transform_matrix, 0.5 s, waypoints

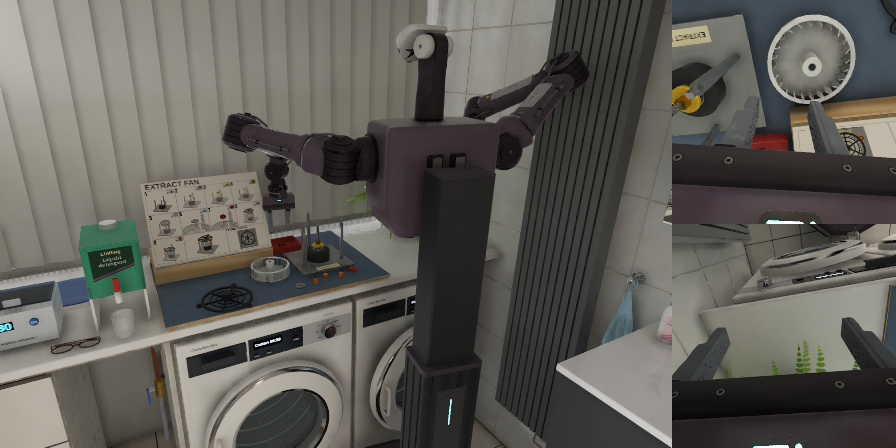R 366 -341 316, 0 0 -100, -9 100 0, 110. L 522 315 185, 0 0 -100, 3 100 0, 47. Base. Camera -956 533 739, 90 -26 -34, -28 -96 0
right matrix: -0.996 -0.095 -0.004 0.366 -0.095 0.996 0.002 -0.341 0.004 0.002 -1.000 0.316; gripper: 0.110
left matrix: -1.000 0.030 0.002 0.522 0.030 1.000 -0.001 0.315 -0.002 -0.001 -1.000 0.185; gripper: 0.047
base: 0.000 0.000 0.000

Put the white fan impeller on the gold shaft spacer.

right matrix: -0.996 -0.095 -0.005 0.366 -0.095 0.996 0.003 -0.341 0.004 0.004 -1.000 0.315
left matrix: -1.000 0.030 0.002 0.509 0.030 1.000 0.002 0.357 -0.002 0.002 -1.000 0.091
